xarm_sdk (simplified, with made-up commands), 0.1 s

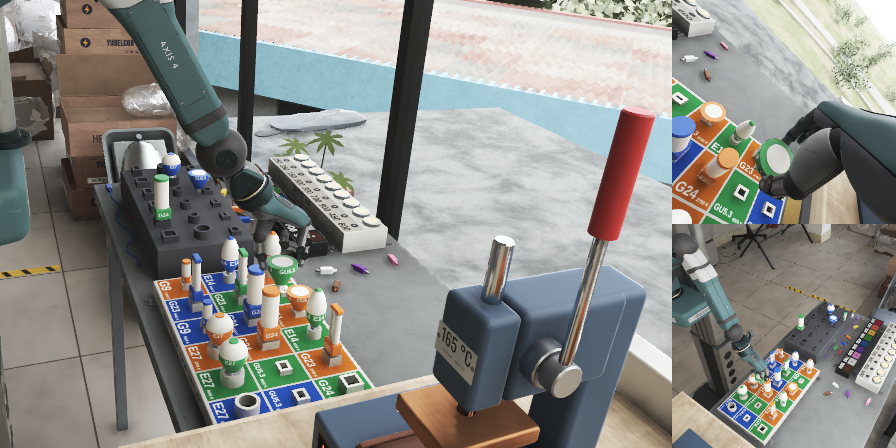R 78 587 232, 0 0 -100, 5 100 0, 31, tips 15 15 124, 14 77 125, 6 45 63. Base. Camera 1018 200 787, -81 41 -42, 41 91 10
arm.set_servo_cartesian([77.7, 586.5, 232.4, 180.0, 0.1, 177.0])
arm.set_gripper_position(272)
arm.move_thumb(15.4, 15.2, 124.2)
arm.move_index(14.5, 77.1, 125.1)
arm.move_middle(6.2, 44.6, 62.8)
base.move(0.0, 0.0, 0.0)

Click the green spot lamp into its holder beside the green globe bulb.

arm.set_servo_cartesian([77.6, 586.5, 232.5, 180.0, 0.1, 177.1])
arm.set_gripper_position(140)
arm.move_thumb(16.5, 30.4, 122.1)
arm.move_index(16.4, 62.3, 122.4)
arm.move_middle(6.3, 44.7, 62.7)
base.move(28.9, 0.0, -0.1)
